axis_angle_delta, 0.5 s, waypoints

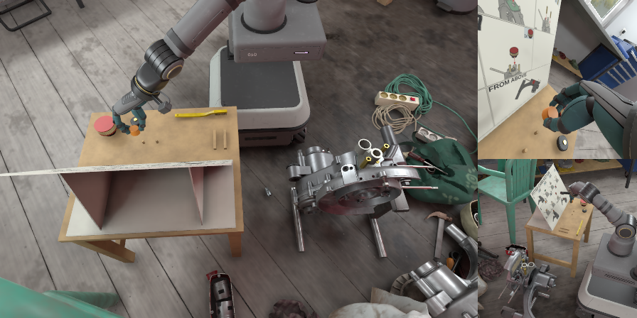R 461 -368 526, 10 -8 -99, 12 -99 10, 20, tips 13 22 105, 21 55 105, 5 55 105. Base. Camera 881 -108 1099, -48 1 -88, 4 100 -1

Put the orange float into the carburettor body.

position: 1.2 21.0 0.5; rotation: -0.24 -0.52 0.82 19.1; gripper: 0.5; thumb: 0.1 0.6 -0.1; index: -0.1 -0.3 -0.1; middle: 0.0 -0.3 -0.1
base: 0.0 0.0 0.0
